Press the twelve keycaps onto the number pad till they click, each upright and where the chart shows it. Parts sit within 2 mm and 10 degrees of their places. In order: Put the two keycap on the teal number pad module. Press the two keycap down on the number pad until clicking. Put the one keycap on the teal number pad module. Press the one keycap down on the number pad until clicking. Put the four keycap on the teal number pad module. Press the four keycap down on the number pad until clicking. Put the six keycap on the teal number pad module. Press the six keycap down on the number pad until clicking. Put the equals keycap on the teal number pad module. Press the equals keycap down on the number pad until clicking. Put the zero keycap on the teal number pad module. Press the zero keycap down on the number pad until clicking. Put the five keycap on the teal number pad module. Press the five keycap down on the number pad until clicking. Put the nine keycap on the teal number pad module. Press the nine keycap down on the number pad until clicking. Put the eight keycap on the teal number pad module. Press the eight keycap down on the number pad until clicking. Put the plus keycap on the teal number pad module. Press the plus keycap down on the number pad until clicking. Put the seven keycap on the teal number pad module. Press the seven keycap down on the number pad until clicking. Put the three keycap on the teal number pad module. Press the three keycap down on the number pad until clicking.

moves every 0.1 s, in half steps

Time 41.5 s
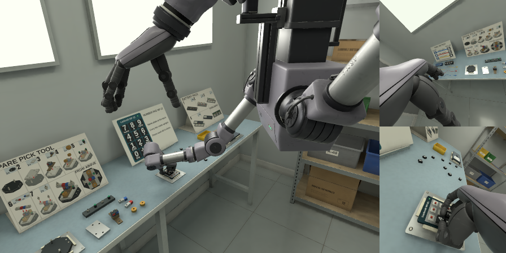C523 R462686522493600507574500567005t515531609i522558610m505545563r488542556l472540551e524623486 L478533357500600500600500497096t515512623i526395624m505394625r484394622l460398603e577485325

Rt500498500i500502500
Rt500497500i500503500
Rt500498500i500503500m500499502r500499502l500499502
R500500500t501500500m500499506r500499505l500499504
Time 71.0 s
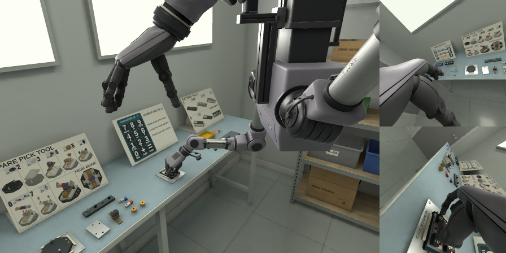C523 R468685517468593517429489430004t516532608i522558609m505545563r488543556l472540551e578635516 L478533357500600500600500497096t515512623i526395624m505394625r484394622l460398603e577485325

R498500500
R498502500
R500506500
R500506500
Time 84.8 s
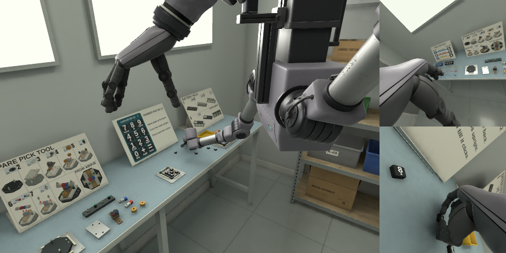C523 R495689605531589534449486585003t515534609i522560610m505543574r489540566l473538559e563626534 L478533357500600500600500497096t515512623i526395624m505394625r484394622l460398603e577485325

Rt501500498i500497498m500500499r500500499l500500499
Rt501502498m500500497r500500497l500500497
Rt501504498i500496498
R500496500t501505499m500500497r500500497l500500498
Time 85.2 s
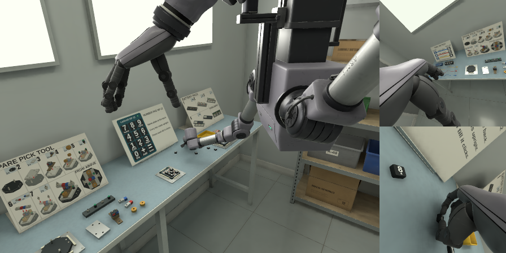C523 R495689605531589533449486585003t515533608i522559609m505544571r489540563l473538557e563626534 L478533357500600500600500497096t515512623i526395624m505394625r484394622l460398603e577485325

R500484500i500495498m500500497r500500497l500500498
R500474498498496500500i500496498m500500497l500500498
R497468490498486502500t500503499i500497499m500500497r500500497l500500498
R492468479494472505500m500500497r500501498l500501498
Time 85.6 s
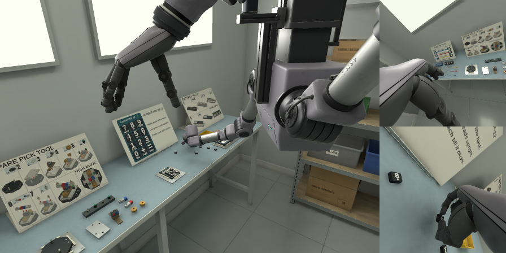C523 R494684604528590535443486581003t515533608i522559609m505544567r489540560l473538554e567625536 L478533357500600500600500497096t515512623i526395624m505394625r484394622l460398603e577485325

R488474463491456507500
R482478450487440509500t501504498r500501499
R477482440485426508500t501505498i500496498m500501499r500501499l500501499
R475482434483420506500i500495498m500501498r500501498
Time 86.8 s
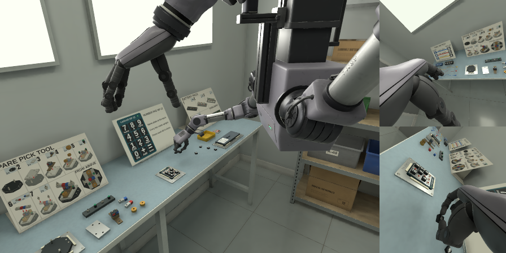C523 R477676563481597512421492439003t515533608i522559610m505544563r488543556l472540551e581606557 L478533357500600500600500497096t515512623i526395624m505394625r484394622l460398603e577485325

R470494427498414500500
R470498427498414500500
R472500427498416502500
R472502431498418504500
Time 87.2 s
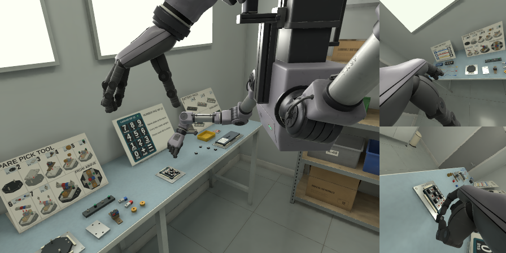C523 R471676548476597499470491405003t515533608i522559610m505544563r488543556l472540551e564614550 L478533357500600500600500497096t515512623i526395624m505394625r484394622l460398603e577485325

R472504431499416506500
R470506429497416508500
R472508429495416509500
R475510432495420509500
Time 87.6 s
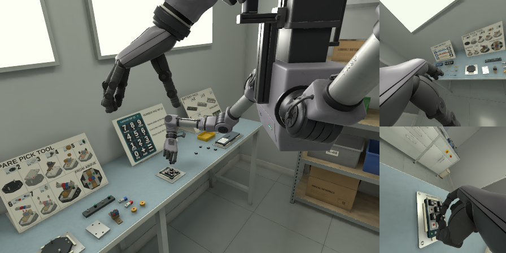C523 R465678533475595481530489405003t515533608i522559610m505544563r488543556l472540551e541618535 L478533357500600500600500497096t515512623i526395624m505394625r484394622l460398603e577485325

R475512440495430509500
R483516454495444507500
R486522465494460505500
R492522479496476502500
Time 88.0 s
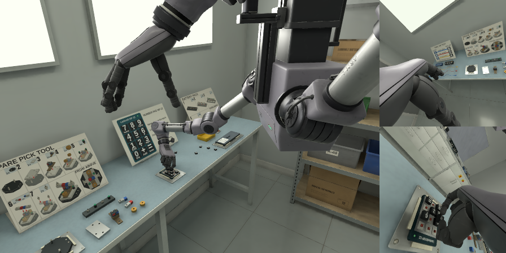C523 R462681524479593469562488422003t515533608i522559610m505544563r488543556l472540551e522613523 L478533357500600500600500497096t515512623i526395624m505394625r484394622l460398603e577485325

R497514490
hold
Rt501505498i500495498m500501499
Rt501503499i500497499m500501500
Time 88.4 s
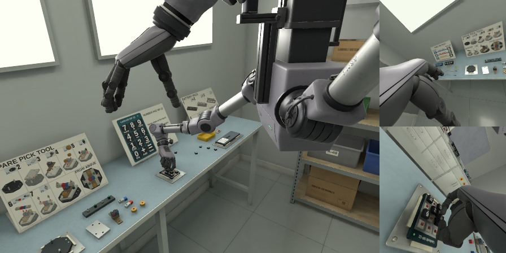C523 R462683523480593468564488424003t515533608i522559610m505545563r488543556l472540551e518610521 L478533357500600500600500497096t515512623i526395624m505394625r484394622l460398603e577485325

R502500502504498498500m500500502r500499502l500500501
R505500506512492497500i500496498m500499503l500499502
R507500509516490496500t500503499m500499503r500499502
R509502509518490496500
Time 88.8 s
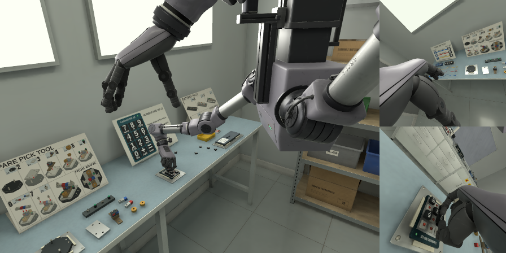C523 R463683525484595475568492427003t515533608i522559610m505544566r488542558l473539553e518611519 L478533357500600500600500497096t515512623i526395624m505394625r484394622l460398603e577485325

R507504507514490497500
R502506504508494497500
R500508502
R500508500
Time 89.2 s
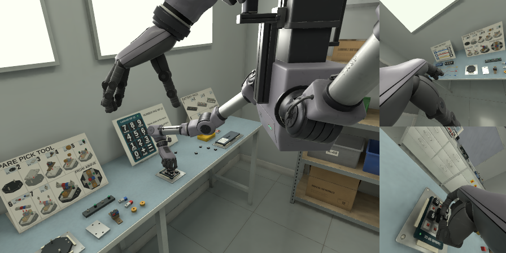C523 R464684526486597479570495429003t515533608i522559610m505544566r488542558l473539553e518611518 L478533357500600500600500497096t515512623i526395624m505394625r484394622l460398603e577485325

R500506500
R500504500
R500504500
hold
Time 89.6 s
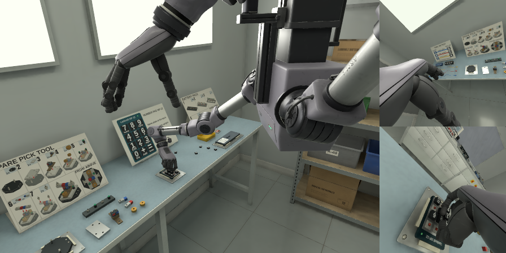C523 R464685526486597479570495429003t515533609i522558610m505544566r488542558l473539553e517611517 L478533357500600500600500497096t515512623i526395624m505394625r484394622l460398603e577485325

hold
Ri500497499r500500501l500500501
Rt500501499i500499499
Rt500499500i500501500r500500499l500500499
Rr500500499l500500499
Rt500499500
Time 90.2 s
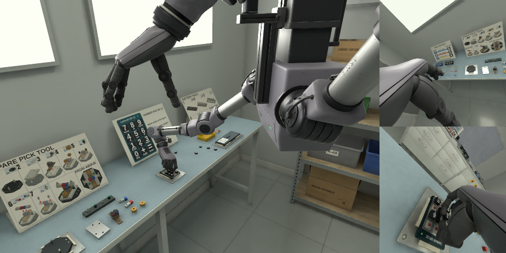C523 R464685526486597479570495429004t515532608i522559609m505544566r488542558l473539553e517611517 L478533357500600500600500497096t515512623i526395624m505394625r484394622l460398603e577485325

Rt500498500i500502500
Rt500497500i500504500
Ri500505500
Ri500503500
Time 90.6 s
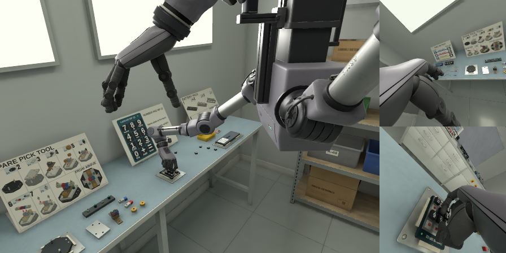C523 R464685526486597479570495429008t515530608i522562609m505544566r488542558l473539553e517611517 L478533357500600500600500497096t515512623i526395624m505394625r484394622l460398603e577485325

hold
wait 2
R500492500t500499500
R502484498496502500500
R508486495488510499500i500501500m500500503r500499503l500499503
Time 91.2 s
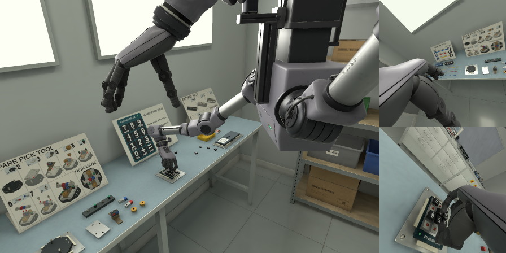C523 R464683525486597479570494428010t515528608i522563609m505544566r488542558l473539553e518612518 L478533357500600500600500497096t515512623i526395624m505394625r484394622l460398603e577485325

R511492491480516498500m500499505r500499505l500499504
R513496491478518500500t501500500m500500506r500499506l500499505
R511500489478518500500
R509504493482512500500m500500503r500500503l500500502
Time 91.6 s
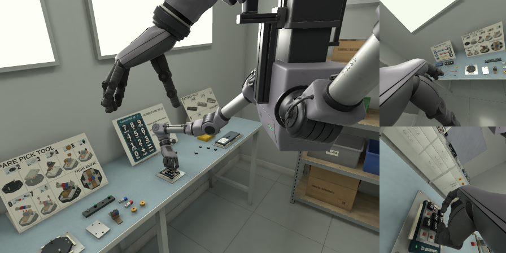C523 R466682523483593467560483422011t515528608i522564609m505544572r489540564l473538558e524614523 L478533357500600500600500497096t515512623i526395624m505394625r484394622l460398603e577485325

R506508495488508501500l500500501
R502510498l500500501
R502516500
R498516500
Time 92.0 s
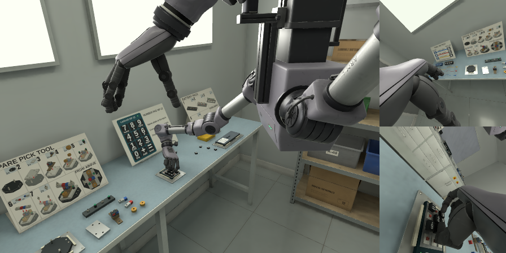C523 R467684522481591463558480421009t515529607i522564609m505543574r489541566l473538559e523613524 L478533357500600500600500497096t515512623i526395624m505394625r484394622l460398603e577485325

R500520498
R504518496
Rt501495503
Rt501493505
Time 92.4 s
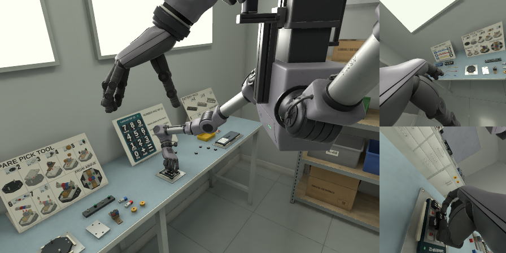C523 R466685523480591463558480421006t515533604i522564609m505543574r489541566l473538559e521612523 L478533357500600500600500497096t515512623i526395624m505394625r484394622l460398603e577485325

Rt501492506
R507510491t501491507
R507502491t501490507
R507494493t502489507
R505486493t501489506
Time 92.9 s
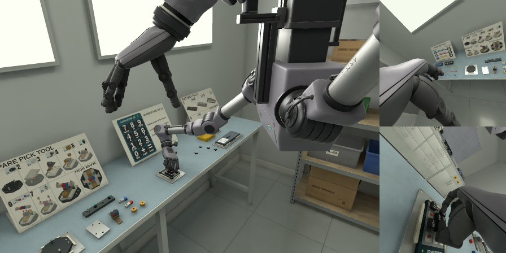C523 R467684522481591463558480421009t516530608i522564609m505543574r489541566l473538559e524614524 L478533357500600500600500497096t515512623i526395624m505394625r484394622l460398603e577485325

R502480500498502498500t501491505
R505476510502510496500
R513474523505520493500t499504497
R526480539511538487500t499507496
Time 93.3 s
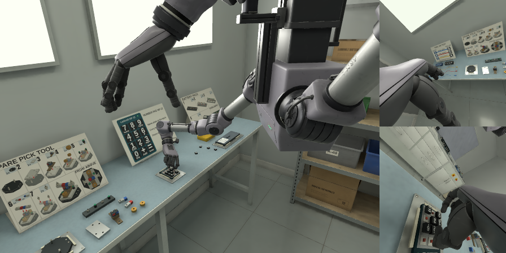C523 R468680524481592466551480416017t516522612i522564609m505543574r489541566l473538559e531617527 L478533357500600500600500497096t515512623i526395624m505394625r484394622l460398603e577485325

R534486557514556480500
R540492570515568474500
R543494580515578470500
R543498584511582469500
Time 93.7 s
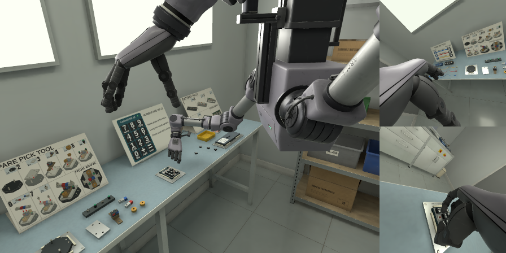C523 R476678539487598486504486401011t516528609i522564609m505543574r489541566l473538559e551618541 L478533357500600500600500497096t515512623i526395624m505394625r484394622l460398603e577485325

R543500584505582467500
R544504586500580466500
R544506586496578466500
R544510588490580467500
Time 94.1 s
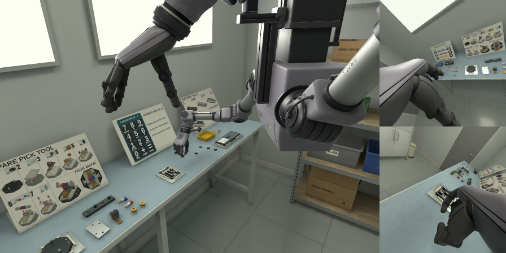C523 R486678557505599489446494416011t516528609i522564609m505543574r489541566l473538559e565610554 L478533357500600500600500497096t515512623i526395624m505394625r484394622l460398603e577485325

R546514588487578469500
R546516590481578470500
R548518587477576474500
R541520578478568480500
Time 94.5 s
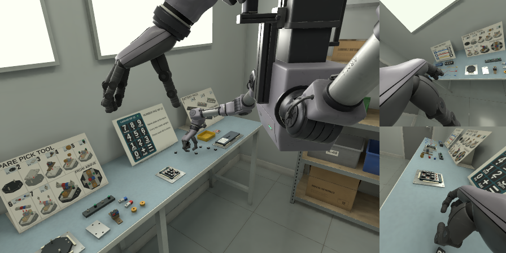C523 R496681575515594469408502460011t516528609i522564609m505543574r489541566l473538559e570602560 L478533357500600500600500497096t515512623i526395624m505394625r484394622l460398603e577485325

R535522563482556484500
R525528546485542490500
R517530528491526495500
R509528509496512498500
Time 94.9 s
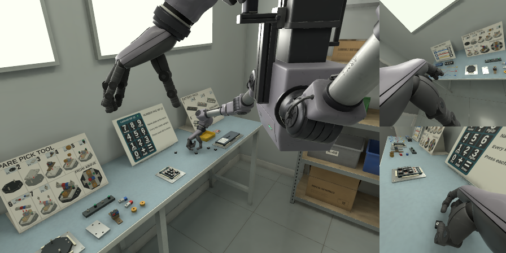C523 R502686584510588454401507490011t516528609i522564609m505543574r489541566l473538559e568603560 L478533357500600500600500497096t515512623i526395624m505394625r484394622l460398603e577485325

R504524498
R501520494
R501514494
hold
